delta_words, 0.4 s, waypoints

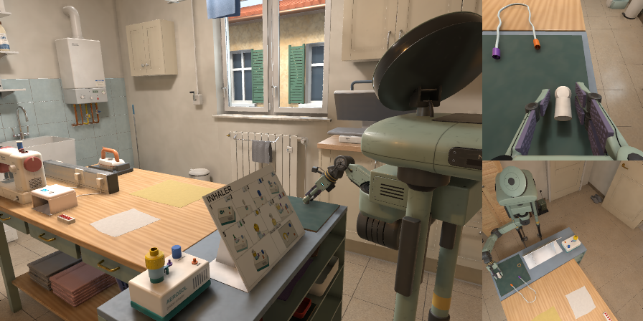R 303 542 1423, -55 76 36, 55 0 84, 44. Base. Camera 1382, -1 24 97, 100 3 0

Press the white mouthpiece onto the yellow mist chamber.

R right 0 close 40 B500500500
